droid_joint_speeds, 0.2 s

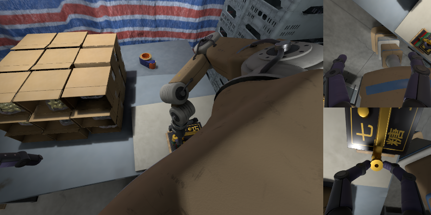R joints 60 46 -107 133 -73 -43 25, 169 -277 163, 1 0 -100, -85 53 0, 21, tips 0 -20 145, 0 18 146. L joints 133 18 -84 120 -84 45 -73, 254 128 548, 0 0 -100, 0 -100 0, 126, tips 0 75 146, 0 -74 147. Torso joints 667. Base. Head -48 56. Camera 62 -54 775, 37 -42 -83, -74 -67 0

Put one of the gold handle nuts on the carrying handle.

[-0.07, 0.01, 0.01, -0.10, 0.10, -0.03, -0.14, 0.95, 0.000, 0.000, 0.000, 0.000, 0.000, 0.000, 0.00, 0.00, 0.00, 0.00, 0.00, 0.00, 0.00, 0.00, 0.000, 0.000, 0.000, 0.000, 0.000, 0.000, 0.000, 0.000, 0.000, 0.00, 0.00, 0.00]
